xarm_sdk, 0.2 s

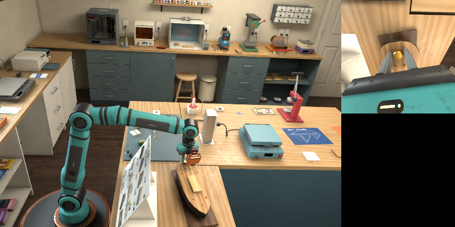R 730 -33 107, -1 -1 -100, 97 26 -1, 33. Base. Camera 537 -1240 1127, 6 86 -51, 100 -4 6
arm.set_servo_cartesian([729.9, -33.0, 106.6, -179.5, 0.2, 105.0])
arm.set_gripper_position(256)
base.move(0.0, 0.0, 0.0)

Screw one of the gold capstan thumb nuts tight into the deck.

arm.set_servo_cartesian([729.8, -33.0, 106.6, -179.5, 0.2, 139.5])
base.move(0.0, 0.2, 0.0)
